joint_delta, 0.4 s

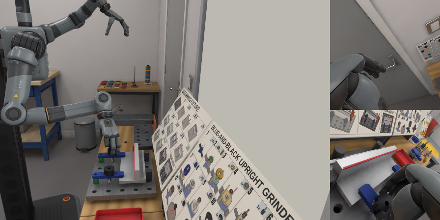R joints -19 24 0 115 -15 -96 88, 357 -475 911, -2 -2 -100, 4 -100 2, 29, tips 12 24 123, 26 69 124, 6 71 124, -14 42 57. L joints 101 57 -54 96 -100 99 -121, 512 33 1384, 0 0 -100, -100 0 0, 96, tips 17 13 122, 29 -106 123, 6 -107 125, -18 -107 121. Torso joints 780. Base. Camera 160 -1385 1412, 41 85 -32, 91 -42 4

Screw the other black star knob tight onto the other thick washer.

R503498502502499491502505t500497500i500503500m500503500r500500500 L500501500501500500500500 B500500500
